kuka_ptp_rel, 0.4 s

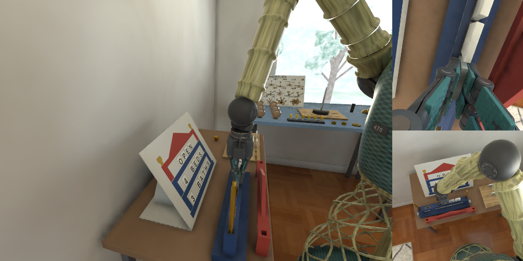R joints 138 -8 26 115 -26 -27 -33, 604 33 119, -1 -1 -100, -99 15 1, 7. Torso joints 614. Camera 670 581 515, 13 -91 -39, -99 -13 -2

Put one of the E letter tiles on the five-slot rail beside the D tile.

PTP_REL {A1 -0.30, A2 -0.15, A3 -0.16, A4 -0.05, A5 -0.07, A6 0.30, A7 0.04}
GRIP(0.3)
